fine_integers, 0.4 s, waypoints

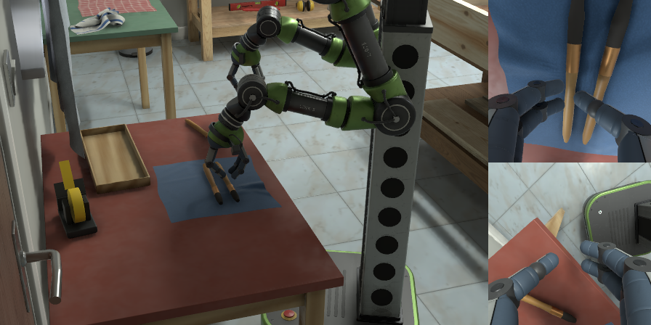R 323 -199 850, 0 0 -100, -99 16 0, 24, tips 0 -21 145, 12 20 147, -12 20 147. L 309 244 800, 0 -12 -99, 92 39 -5, 9, tips 0 13 143, 12 -14 145, -12 -12 144. Base. Camera 27 1803 1650, 13 -88 -46, -99 -14 -1
32336,-19880,85049,-20364,23906,-45,2395,0,-2098,14497,1152,2007,14682,-1151,2007,14682,30873,24380,79951,16873,25633,-1549,936,0,1323,14274,1151,-1430,14459,-1151,-1215,14450,0,0,0

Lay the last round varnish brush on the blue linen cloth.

32365,-19851,85039,-20368,23911,-46,2393,0,-2107,14493,1152,1964,14699,-1152,1964,14699,36418,9550,85040,15060,27052,-1069,2993,0,2347,14532,1151,-2272,14649,-1152,-2257,14637,-8,-3,1
